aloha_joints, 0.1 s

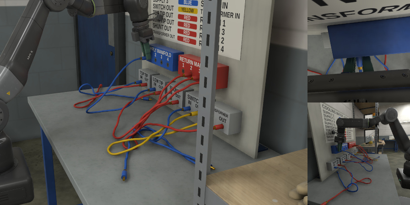R joints -24 46 42 -5 81 25, 714 200 213, 22 0 -98, -2 -100 -1, 13. Torso joints 366. Base. Camera 60 -1128 498, 44 84 -31, 89 -46 1
[-0.418, 0.797, 0.735, -0.086, 1.409, 0.444, 0.12, 0.366, 0.000, 0.000, 0.000]

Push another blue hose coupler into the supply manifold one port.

[-0.419, 0.801, 0.738, -0.092, 1.403, 0.449, 0.00, 0.365, 0.000, 0.000, 0.000]
